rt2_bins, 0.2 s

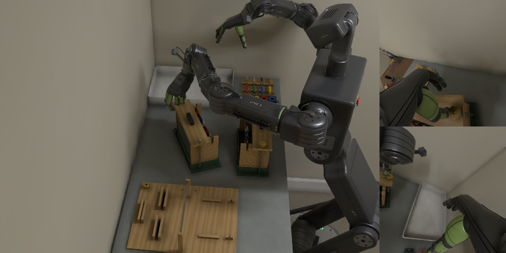R 469 -249 330, 0 0 -100, 100 1 0, 96, tips 15 -12 123, 21 106 124, 4 106 125, -13 107 122, -28 104 102. L 594 35 177, 0 0 -100, -33 -94 0, 43, tips 8 -16 124, 24 -75 125, 6 -74 126, -10 -41 65, -22 -39 59. Base. Camera -61 1376 1390, 30 -68 -67, -92 -40 -1

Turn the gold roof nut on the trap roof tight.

0 128 128 128 128 128 128 0 128 128 128 128 128 128 128 128 128 128 128 128 128 128 128 136 125 128 127 128 127 155 131 126 128 128 128 128 128 128 128 128 128 128 128 128 128 128 128 128
